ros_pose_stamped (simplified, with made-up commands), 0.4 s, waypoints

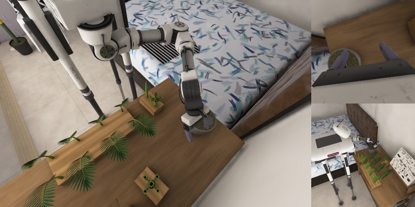R 734 121 158, 48 -3 -88, -5 -100 0, 92. Base. Camera 776 -173 754, -39 35 -85, 64 77 2
pose: {position: {x: 0.7340, y: 0.1209, z: 0.1576}, orientation: {x: 0.968, y: -0.025, z: 0.250, w: 0.007}}
gripper: {position: 0.0920}
base: {forward: 0.0000, left: 0.0000, turn_left: 0.000}

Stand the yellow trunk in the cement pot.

pose: {position: {x: 0.7429, y: 0.0274, z: 0.1719}, orientation: {x: 0.945, y: -0.252, z: 0.201, w: 0.055}}
base: {forward: -0.0001, left: -0.0001, turn_left: 0.000}
